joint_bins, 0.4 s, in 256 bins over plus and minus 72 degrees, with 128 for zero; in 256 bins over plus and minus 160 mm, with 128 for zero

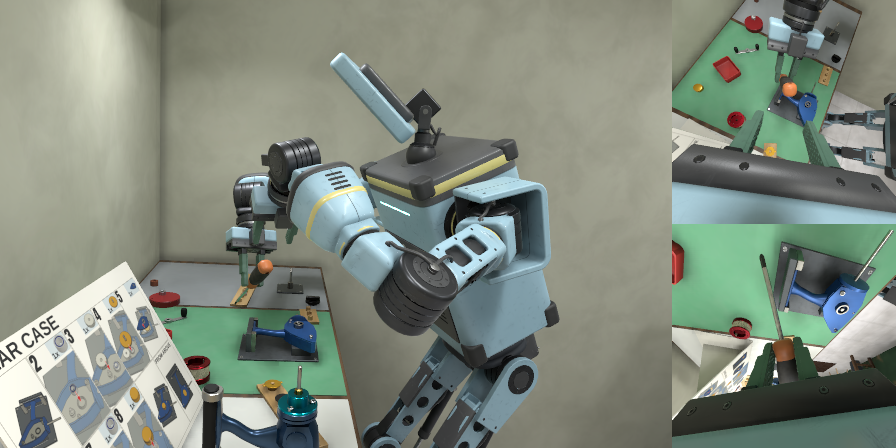R joints 107 36 -80 106 -86 69 145, 480 -44 165, 1 48 -87, -97 -21 -13, 26. L joints 101 41 -49 109 -77 87 -20, 466 105 306, 3 -61 -79, -100 -3 -1, 56. Torso joints 421. Base. Camera 660 1098 540, -30 -93 -19, -95 30 7

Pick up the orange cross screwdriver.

131 122 132 128 131 125 156 1 123 124 126 128 125 122 128 130 128 128 128 128
